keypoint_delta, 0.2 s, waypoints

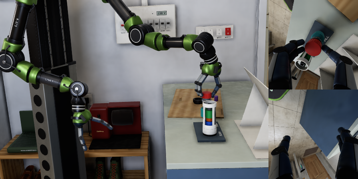R -203 623 1535, 55 83 -4, 78 -50 38, 126, tips 0 -75 146, 12 74 147, -12 74 147. L 304 455 1575, -22 97 -8, 92 23 31, 46, tips 0 32 145, 12 -31 146, -12 -31 146. Base. Camera 1500, -1 26 97, 100 5 0

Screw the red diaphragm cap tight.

R500500500t500500500i500500500m500500500 L490500514500500511547499436t500501500i500500500m500500500 B500500500
